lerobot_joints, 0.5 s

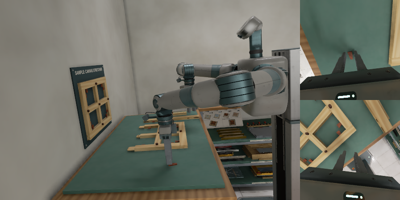R joints 98 39 -87 137 100 -91 147, 411 -148 974, 1 0 -100, -76 -65 -1, 33. L joints 101 59 -109 111 -88 79 -130, 552 352 882, 0 0 -100, -3 -100 0, 33. Torso joints 655. Base. Camera 485 1251 1314, 13 -98 -17, -99 -11 -12
{"right_j1.pos": 98.1, "right_j2.pos": 39.5, "right_j3.pos": -86.8, "right_j4.pos": 136.9, "right_j5.pos": 99.8, "right_j6.pos": -91.1, "right_j7.pos": 147.4, "right_grip.pos": 26, "left_j1.pos": 101.1, "left_j2.pos": 58.7, "left_j3.pos": -109.3, "left_j4.pos": 111.4, "left_j5.pos": -88.4, "left_j6.pos": 78.8, "left_j7.pos": -129.9, "left_grip.pos": 26, "t1.pos": 654.5, "forward.pos": 0.0, "left.pos": 0.0, "turn_left.pos": 0.0}

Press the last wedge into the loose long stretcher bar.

{"right_j1.pos": 98.3, "right_j2.pos": 39.5, "right_j3.pos": -86.7, "right_j4.pos": 136.8, "right_j5.pos": 100.0, "right_j6.pos": -91.2, "right_j7.pos": 147.4, "right_grip.pos": 26, "left_j1.pos": 99.9, "left_j2.pos": 58.5, "left_j3.pos": -110.1, "left_j4.pos": 111.1, "left_j5.pos": -89.5, "left_j6.pos": 77.2, "left_j7.pos": -130.1, "left_grip.pos": 26, "t1.pos": 653.3, "forward.pos": 0.0, "left.pos": 0.1, "turn_left.pos": 0.0}
